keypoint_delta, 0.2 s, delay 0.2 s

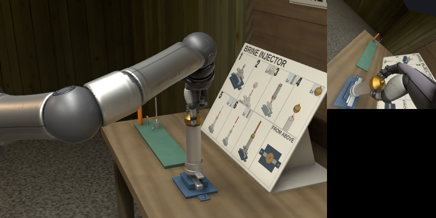R 54 364 952, 0 100 -1, 7 1 100, 32, tips 12 17 105, 21 62 106, 6 62 106, -8 33 51. Base. Camera 541, -1 34 94, 100 4 0

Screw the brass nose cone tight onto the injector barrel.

R500500499470500539530499468t502514496i499490498m500491498r500501497 B500500500
